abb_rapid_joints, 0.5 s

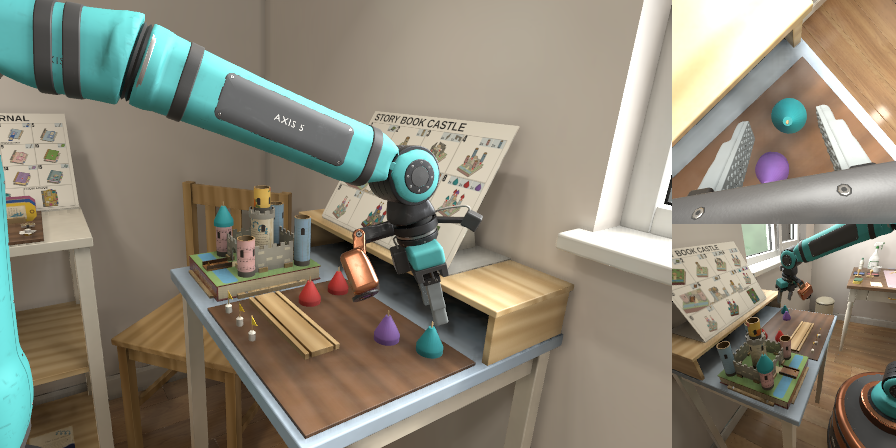R joints -5 -2 113 -7 52 -159, 683 29 87, 30 -7 -95, -23 -97 0, 58. Camera 335 -547 415, 28 91 -29, 96 -28 4
MoveAbsJ [-4.7,-1.8,112.8,-7.2,51.8,-158.6], vmax, fine, tool0;
g_MoveTo 57.9;

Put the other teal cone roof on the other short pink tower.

MoveAbsJ [-4.5,0.0,116.9,-7.8,46.0,-157.8], vmax, fine, tool0;
